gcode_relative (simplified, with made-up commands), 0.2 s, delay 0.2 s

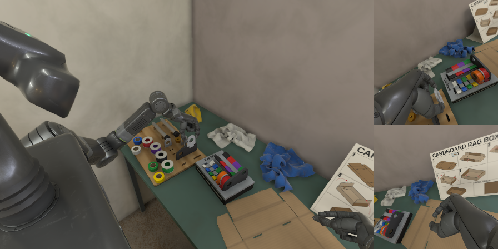R 519 -236 210, -5 78 -62, 95 -14 -26, 3, tips 15 33 124, 16 60 125, 6 44 74, -10 40 66, -21 39 60. L 470 271 185, -3 -25 -97, -99 10 0, 24, tips 15 -19 124, 15 -72 126, 6 -44 67, -10 -41 60, -21 -40 54. Base. Camera 71 -235 741, 48 64 -60, 79 -61 -3

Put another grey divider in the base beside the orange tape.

T1 G91 G1 X0.2 Y-0.3 Z-0.2
T2 G91 G1 X9.5 Y-51.6 Z-11.2 A0.0 B0.0 C-0.7 S9.1
